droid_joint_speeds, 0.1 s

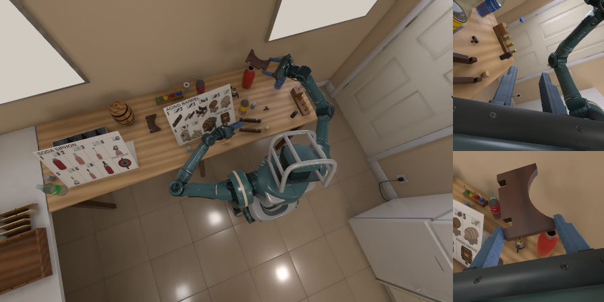R joints 80 40 -42 95 -112 71 -2, 610 -165 409, 76 47 -45, 61 -75 25, 73. L joints 43 62 -44 127 -55 31 4, 395 65 264, 20 -97 -12, -57 -21 79, 34. Torso joints 354. Base. Camera -27 389 1380, 25 -17 -95, -35 -93 7

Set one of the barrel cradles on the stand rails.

[-0.15, 0.02, 0.22, 0.05, 0.95, -0.09, -1.38, 0.43, 0.00, 0.00, 0.00, 0.00, 0.00, 0.00, 0.00, 0.69, 0.000, 0.000, 0.000, 0.00]
